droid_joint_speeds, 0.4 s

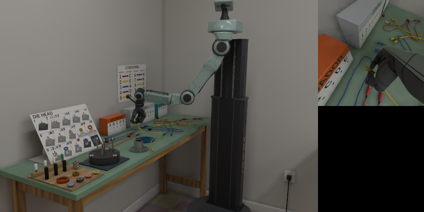R joints 63 27 72 -22 -92 118, 298 -593 64, 35 -27 -90, -94 -9 -34, 1, tips 23 41 128, 25 67 131, 8 54 75, -14 52 67. Torso joints 778. Base. Camera 1966 775 586, -81 -55 -18, -56 83 0

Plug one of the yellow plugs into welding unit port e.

[0.02, 0.08, -0.26, 0.00, 0.17, 0.04, 1.00, 0.000, 0.000, 0.000, 0.000, 0.000, 0.000, 0.000, 0.000, 0.000, 0.000, 0.000, 0.000, 0.000, 0.000, 0.000, 0.000]
